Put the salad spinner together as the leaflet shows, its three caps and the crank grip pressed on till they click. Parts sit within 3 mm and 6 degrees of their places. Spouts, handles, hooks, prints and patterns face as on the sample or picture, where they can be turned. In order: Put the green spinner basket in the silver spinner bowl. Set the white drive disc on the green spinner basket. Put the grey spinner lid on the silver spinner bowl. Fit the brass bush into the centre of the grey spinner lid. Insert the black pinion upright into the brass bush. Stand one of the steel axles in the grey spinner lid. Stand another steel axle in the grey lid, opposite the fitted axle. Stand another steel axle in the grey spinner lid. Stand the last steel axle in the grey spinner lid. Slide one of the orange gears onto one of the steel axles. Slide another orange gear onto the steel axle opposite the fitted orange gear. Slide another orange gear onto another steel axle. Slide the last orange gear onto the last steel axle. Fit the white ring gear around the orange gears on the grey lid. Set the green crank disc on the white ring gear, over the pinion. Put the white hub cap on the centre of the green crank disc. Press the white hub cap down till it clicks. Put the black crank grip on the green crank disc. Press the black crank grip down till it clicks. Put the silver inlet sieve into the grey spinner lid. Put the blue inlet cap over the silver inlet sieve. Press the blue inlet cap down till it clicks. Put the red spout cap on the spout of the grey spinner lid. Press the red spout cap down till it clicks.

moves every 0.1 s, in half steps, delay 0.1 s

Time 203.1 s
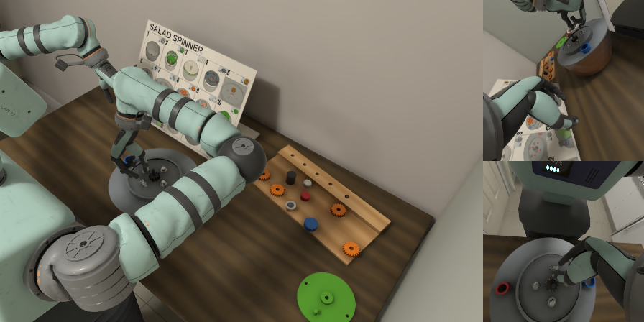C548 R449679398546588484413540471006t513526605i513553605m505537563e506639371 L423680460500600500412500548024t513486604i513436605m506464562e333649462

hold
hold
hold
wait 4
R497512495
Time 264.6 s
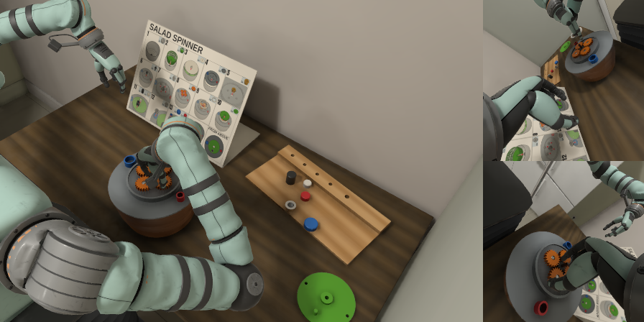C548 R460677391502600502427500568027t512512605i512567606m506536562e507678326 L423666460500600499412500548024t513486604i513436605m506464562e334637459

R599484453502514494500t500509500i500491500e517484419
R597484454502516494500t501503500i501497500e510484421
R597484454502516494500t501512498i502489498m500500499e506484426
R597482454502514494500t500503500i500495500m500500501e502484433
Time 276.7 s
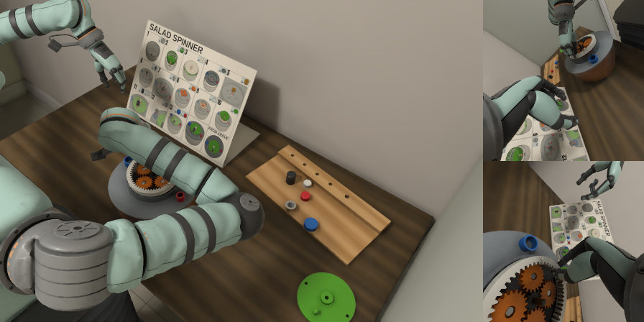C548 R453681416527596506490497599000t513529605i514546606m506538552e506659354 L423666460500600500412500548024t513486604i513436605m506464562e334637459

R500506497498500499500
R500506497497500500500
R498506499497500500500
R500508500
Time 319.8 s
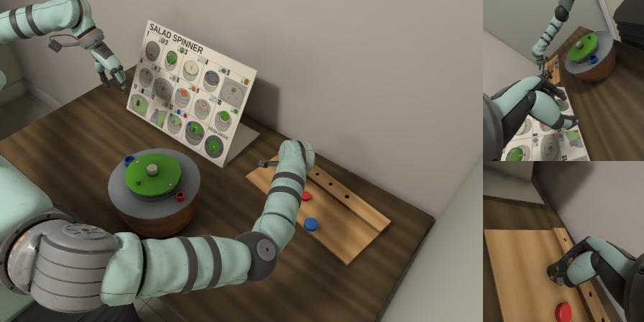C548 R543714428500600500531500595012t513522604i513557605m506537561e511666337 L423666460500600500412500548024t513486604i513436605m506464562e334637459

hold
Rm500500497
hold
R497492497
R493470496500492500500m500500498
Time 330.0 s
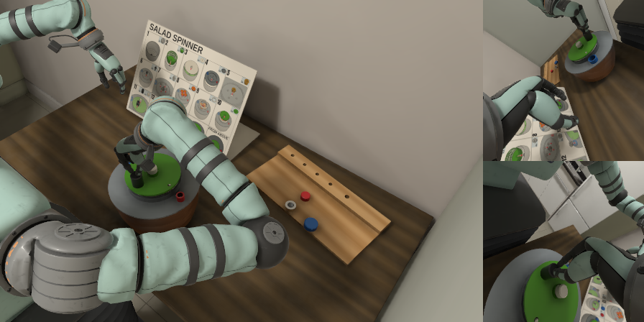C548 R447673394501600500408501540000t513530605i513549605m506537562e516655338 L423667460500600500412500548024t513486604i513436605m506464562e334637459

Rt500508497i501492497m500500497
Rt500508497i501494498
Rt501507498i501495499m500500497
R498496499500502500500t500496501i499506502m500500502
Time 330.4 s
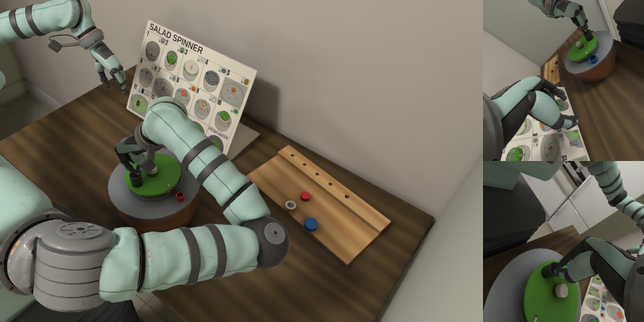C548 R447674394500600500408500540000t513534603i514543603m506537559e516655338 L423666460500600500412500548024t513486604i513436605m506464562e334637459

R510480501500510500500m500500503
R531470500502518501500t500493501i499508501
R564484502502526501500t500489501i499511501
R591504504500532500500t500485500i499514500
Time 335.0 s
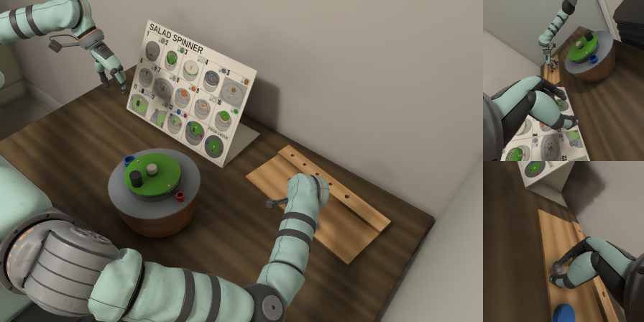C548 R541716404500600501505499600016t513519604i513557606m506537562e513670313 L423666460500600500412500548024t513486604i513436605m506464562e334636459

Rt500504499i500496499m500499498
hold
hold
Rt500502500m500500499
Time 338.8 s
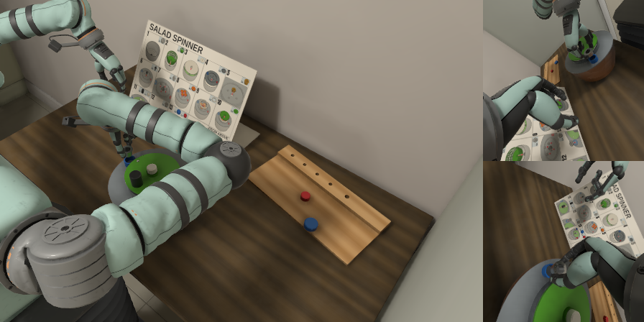C548 R437679416503598480516520597013t513520604i513555605m506536560e499641369 L423666460500600500412500548024t513486604i513436605m506464562e334637459

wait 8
R500502494501500490500
R500510494501500480500
R497512497501500477500
R497510497500500479500
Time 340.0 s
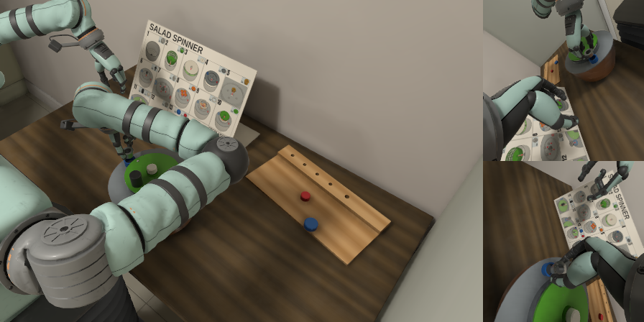C548 R437680416510597480517518597013t513520604i513555605m506536560e497638371 L423666460500600500412500548024t513486604i513436605m506464562e334637459

R498508496500500487500
R500508494
R500504494
R497500497
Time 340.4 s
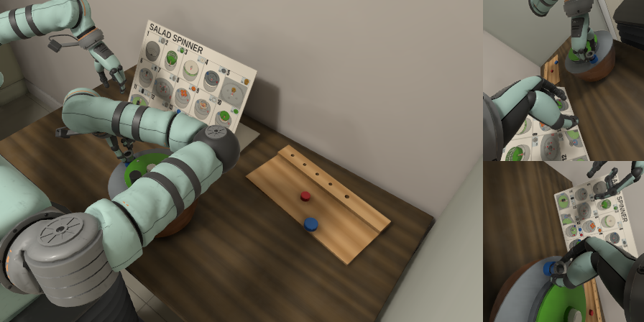C548 R437683416520596480519516597013t513520604i513555605m506536560e494636374 L423666460500600500412500548024t513486604i513436605m506464562e334637459

hold
hold
R500498497501500508500
R503498497503500518500
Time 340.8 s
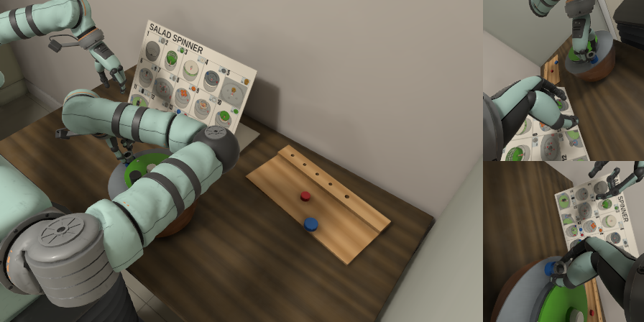C548 R437683416520596480519516597013t513520604i513555605m506536560e493636374 L423666460500600500412500548024t513486604i513436605m506464562e334637459

R507500495505500522500
R507500495503500521500e525548468
R505500497502500513500e515532479
R503500497
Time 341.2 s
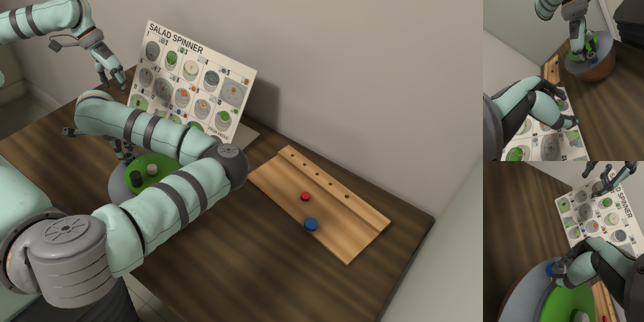C548 R437684416507598482517516597013t513520604i513555605m506536560e498644369 L423666460500600500412500548024t513486604i513436605m506464562e334637459

R500500497
R500498497500500500500
hold
hold
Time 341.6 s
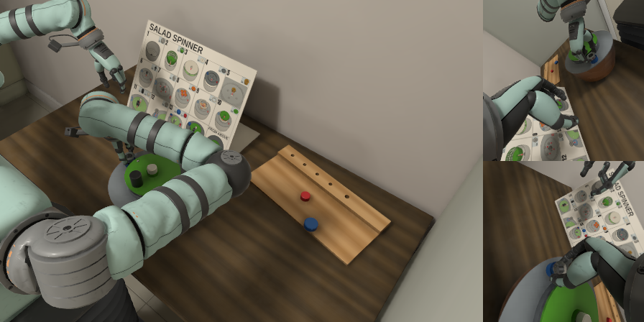C548 R437684416504598483516516597013t513520604i513555605m506536560e499645368 L423666460500600500412500548024t513486604i513436605m506464562e334637459

hold
hold
hold
Rt500501500i500499500
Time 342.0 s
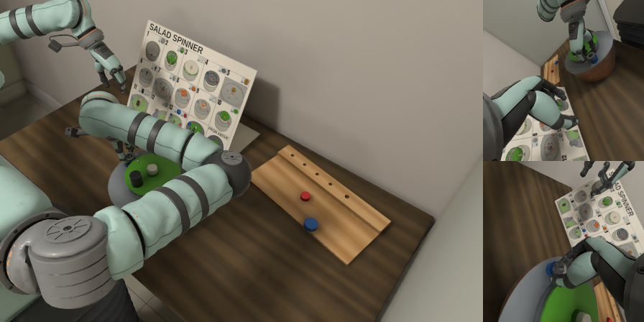C548 R437684416503598483516517597013t513520604i513555605m506536560e499645368 L423666460500600500412500548024t513486604i513436605m506464562e334637459

Rt500501500i500500501
Rt500499500i500501500
Rt500498500i500502500
Rt500497500i500503500
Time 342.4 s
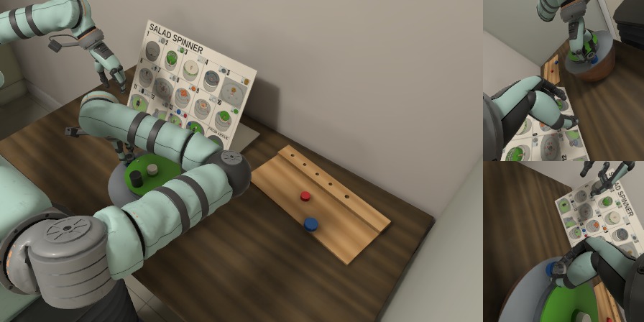C548 R437684416503598483516516597014t513519605i513555606m506536559e499645368 L423666460500600500412500548024t513486604i513436605m506464562e334637459

Rt500497500i500504500
Rt500496500i500509500m500500501
Rt500498500i500507500m500500502
Ri500504500
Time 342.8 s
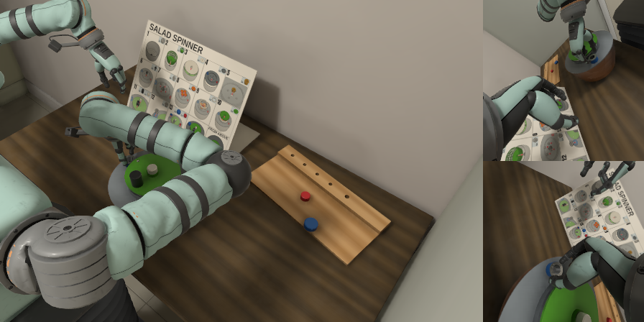C548 R437684416503598483516517597019t513516605i513560605m506536560e499645368 L423666460500600500412500548024t513486604i513436605m506464562e334637459

Rm499500502
hold
hold
R507470498
R518448500502498501500t500497500i500502500
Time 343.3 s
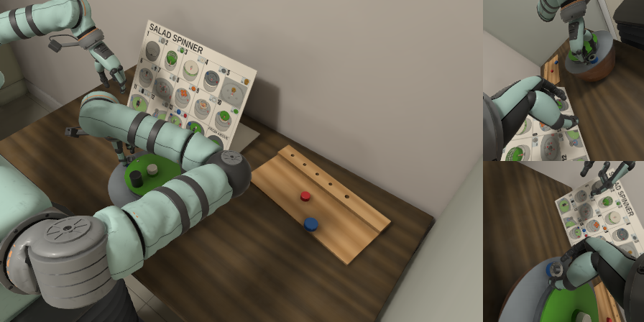C548 R437684416503598483516517597022t512515604i513564605m505536562e499645368 L423666460500600500412500548024t513486604i513436605m506464562e334637459

R553454506504498501500t500495500i500505500
R587468512504498501500i500504500e546512447
R604478510504498501500e546524437
R608484506503498500500e542524433
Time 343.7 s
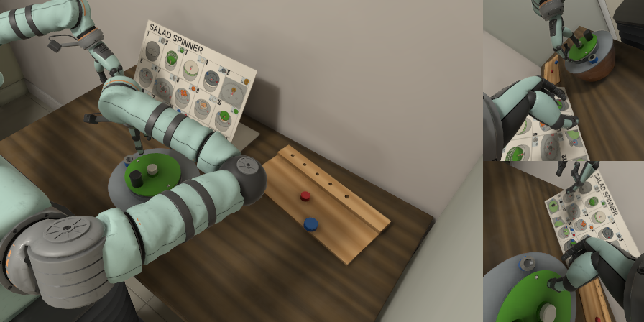C548 R451675418503599485514514598029t512511604i513568605m505536562e506642361 L423666460500600500412500548024t513486604i513436605m506464562e334637459

R608494497503498500500
R604506489506498500500
R602518479506498500500
R601524471506498500500
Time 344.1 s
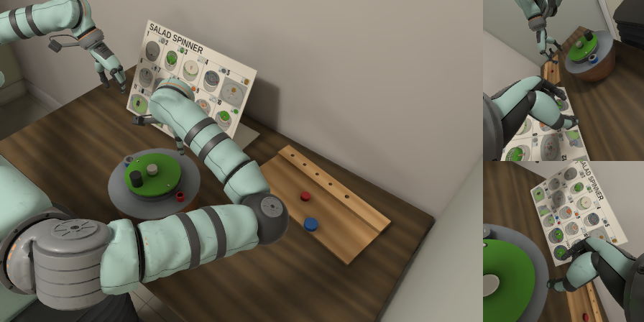C548 R475675418502599488512511599029t512510604i513568605m505536562e515647345 L423666460500600500412500548024t513486604i513436605m506464562e334637459

R598530466506498500500
R594534462503498500500e509532418
R594536462503498500500
R594536462503498500500
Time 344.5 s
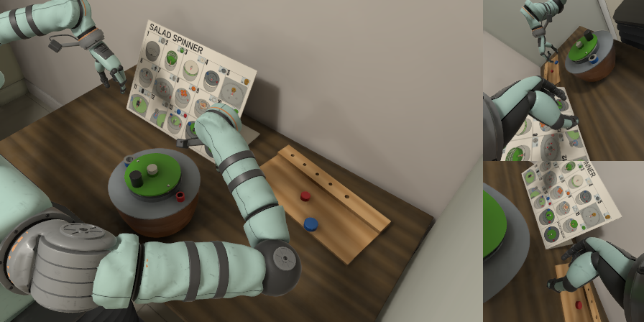C548 R497683410501600491511508599029t512510604i513568605m505536562e519654325 L423666460500600500412500548024t513486604i513436605m506464562e334636459

R594536462504498498500
R592536463506498500500
R592536463504498501500
R594536462503498500500
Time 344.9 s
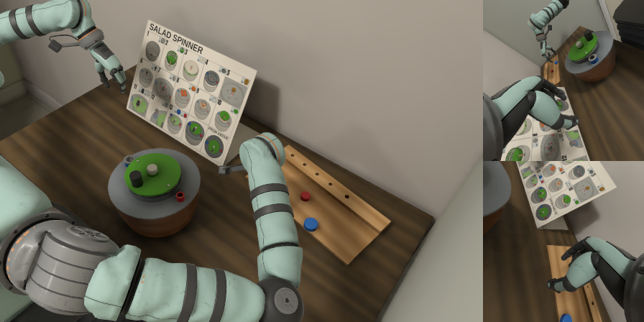C548 R518691402501600495509505599029t512510604i513568605m505536562e519657310 L423666460500600500412500548024t513486604i513436605m506464562e334636459

R592536460504496498500e492518472
R594534462504498498500
R592534463503498500500
R588536465503498500500
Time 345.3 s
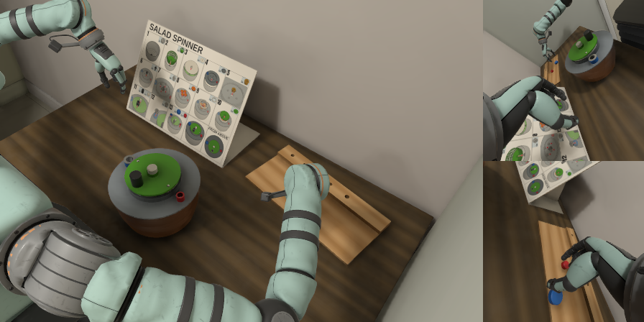C548 R537699395500600497507503600029t512510604i513568605m505536562e518660302 L423666460500600500412500548024t513486604i513436605m506464562e334637459

R566542472503498500500
R541542483504498498500
R518524492
R503504497
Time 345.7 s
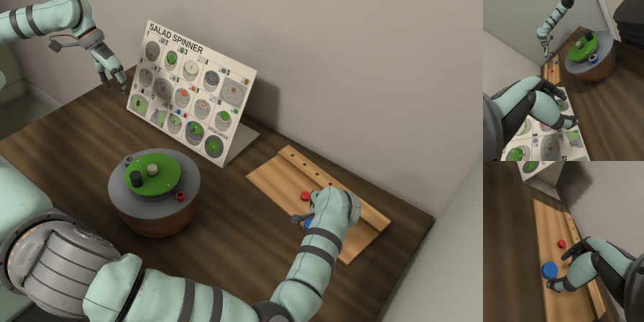C548 R553710389500600500505500600029t512510604i513568605m505536562e516664303 L423666460500600500412500548024t513486604i513436605m506464562e334637459

hold
hold
hold
hold
R496496502
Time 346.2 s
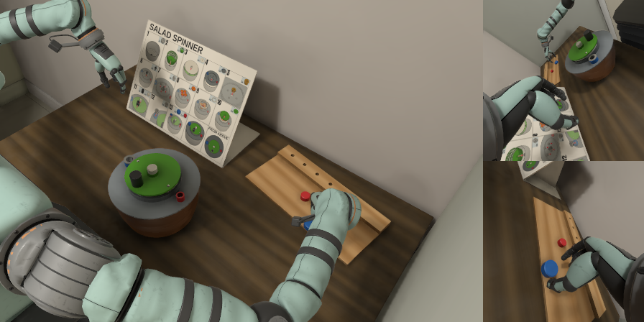C548 R553710389500600500505500600029t512510604i513568605m505536562e516664303 L423666460500600500412500548024t513486604i513436605m506464562e334637459

hold
hold
hold
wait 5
R498514506
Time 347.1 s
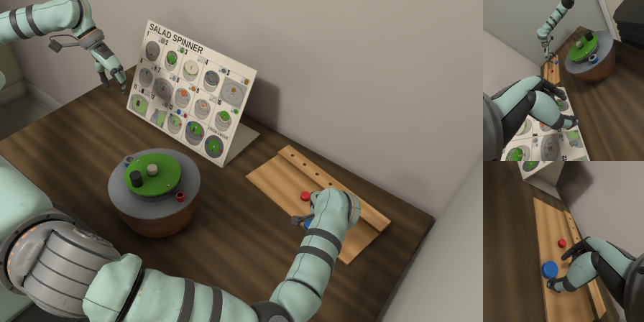C548 R553710389500600500505500600029t512510604i513568605m505536562e516664303 L423666460500600500412500548024t513486604i513436605m506464562e334637459

R498530511
R499530510
R497524503500500500500
R498512499
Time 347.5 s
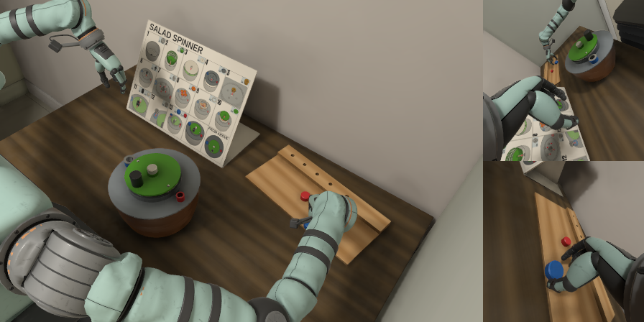C548 R553716391500600500506500600029t512510604i513568605m505536562e515667306 L423666460500600500412500548024t513486604i513436605m506464562e334637459

R498502499
hold
Rt500504500i500497500
Rt500506500i500495500
Ri500495500
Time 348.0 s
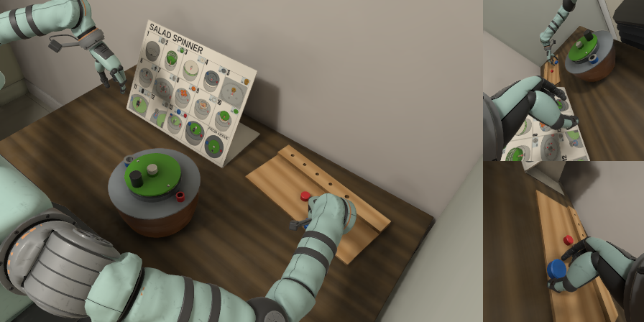C548 R553717391500600500505500600029t512510604i513568605m505536562e514668307 L423666460500600500412500548024t513486604i513436605m506464562e334637459

Rt500505500i500495500
Rt500504500i500495500
Rt500504500i500495500
Rt500502499i500497499
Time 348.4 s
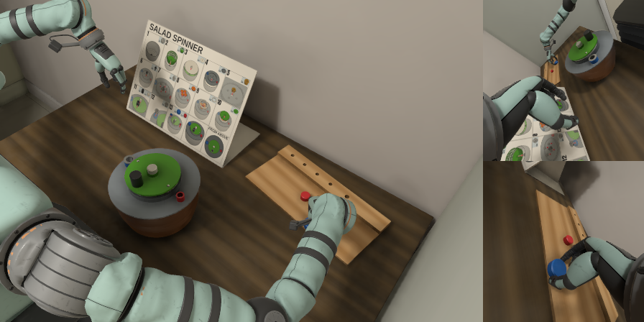C548 R553717391500600500505500600021t512516605i513563606m505536562e514668307 L423666460500600500412500548024t513486604i513436605m506464562e334637459

Rt501506499i501493499m500500499
Rt501510498i501490498m501500497
Rt501511498i501490498
Rt501512498i501489498m500500497
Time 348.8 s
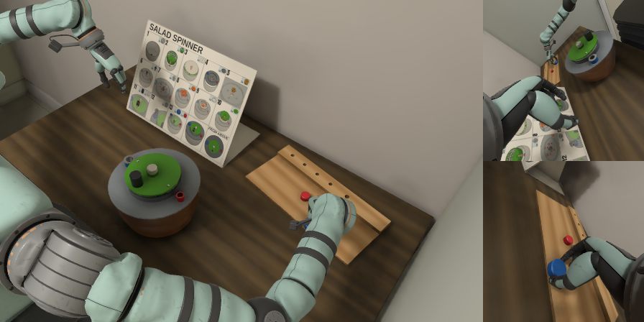C548 R553717391500600500505500600019t513517604i513561605m505536561e514668307 L423666460500600500412500548024t513486604i513436605m506464562e334637459

Rm500500497
hold
Rm500500497
hold
R496492499
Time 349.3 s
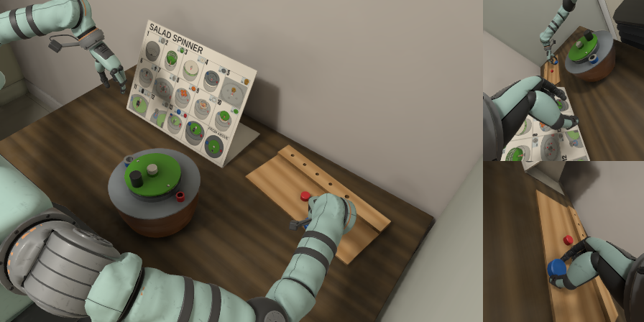C548 R553717391500600500505500600018t513518604i513561605m505536556e514668307 L423666460500600500412500548024t513486604i513436605m506464562e334637459

R490472499m500500498
R479450503
R447442510500502500500
R418446516m500501499
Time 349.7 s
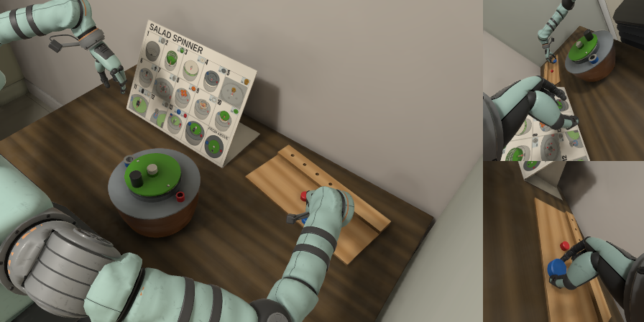C548 R549710392500600500506500600018t513518604i513561605m505536554e515665305 L423666460500600500412500548024t513486604i513436605m506464562e334637459

R405448519500502500500
R402450519
R402450519500502503500
R404450520e504494514
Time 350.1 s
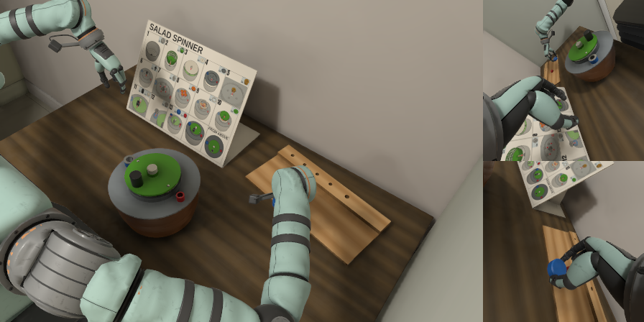C548 R529699396501600500508500600019t513518604i513561605m505537553e517661301 L423666460500600500412500548024t513486604i513436605m506464562e334637459

R404450520502502501500
R404450520
R402450519499502502500
R405450519
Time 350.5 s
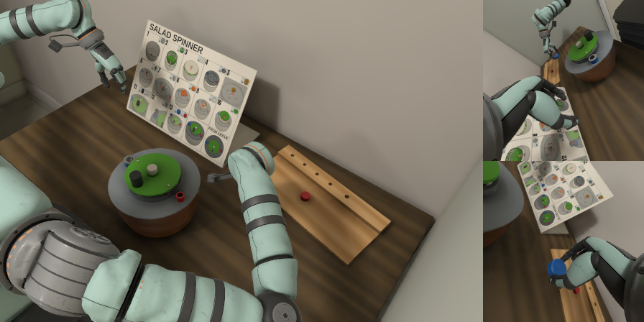C548 R507689401501600500509500600019t513518604i513561605m505537553e518659305 L423666460500600500412500548024t513486604i513436605m506464562e334637459

R405450519
R405450519502502501500
R402452519
R402454519500502503500e494482587
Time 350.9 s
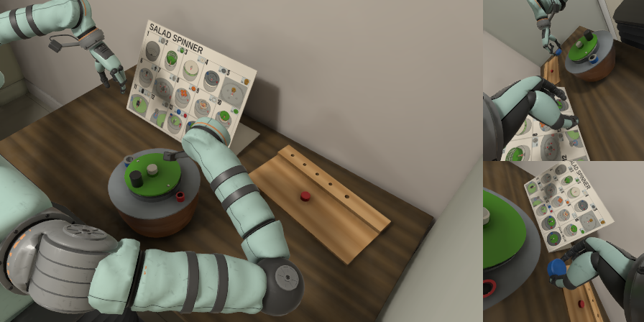C548 R486678405501600500511500599018t513518604i513561605m505537553e520655318 L423666460500600500412500548024t513486604i513436605m506464562e334637459

R401460520e486480593
R398470521499502502500e479476598
R397482519500502500500e467478600
R395494518502502501500
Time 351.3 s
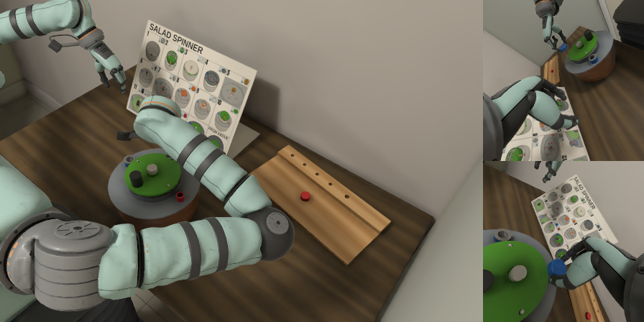C548 R464671410501600500513500599018t513518604i513561605m505537553e517649339 L423666460500600500412500548024t513486604i513436605m506464562e334636459

R397506519502502501500
R401516518
R423526513499502502500
R452532506
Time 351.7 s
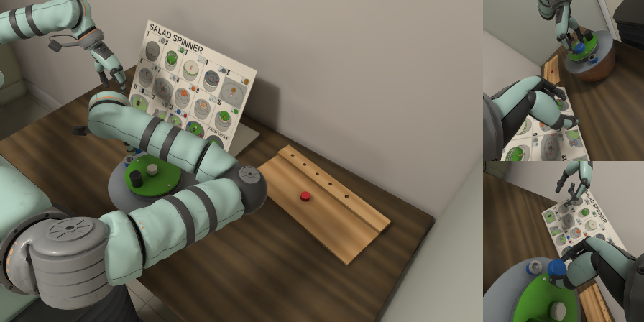C548 R442674415501600500514500599018t513518604i513561605m505537553e506646359 L423666460500600500412500548024t513486604i513436605m506464562e334637459

R479522500
R494506498502500501500
hold
hold
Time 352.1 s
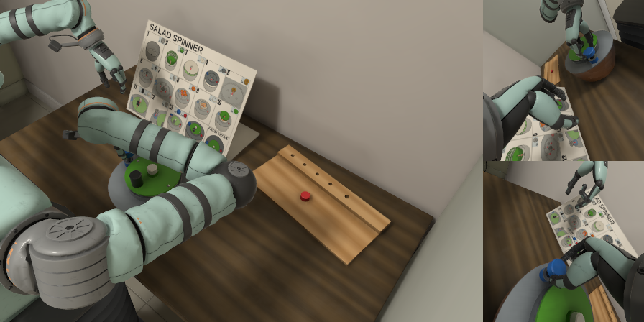C548 R437678416500600500515500599018t513518604i513561605m505537553e502648364 L423666460500600500412500548024t513486604i513436605m506464562e334637459

hold
hold
R503496497
R504496495
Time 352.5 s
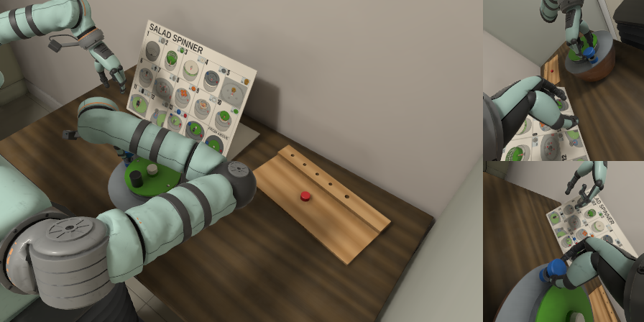C548 R437678416500600500515500599018t513518604i513561605m505537553e502648364 L423666460500600500412500548024t513486604i513436605m506464562e334637459

hold
hold
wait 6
R500506500490500502500e496508502
R502514504478500505500
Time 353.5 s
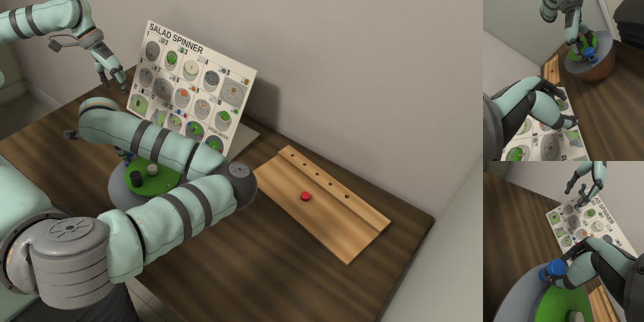C548 R438678416500600500515500599018t513518604i513561605m505537553e502648364 L423666460500600500412500548024t513486604i513436605m506464562e334637459

R503514505475500505500
R502512504479500503500
R500510500489500501500
R500508497
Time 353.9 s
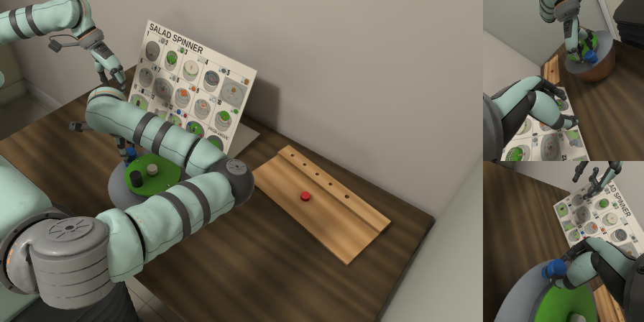C548 R438681417497599485514516598018t513518604i513561605m505537553e500648365 L423666460500600500412500548024t513486604i513436605m506464562e334637459

R500504494500500500500
R501500493
R501498493
R499496492
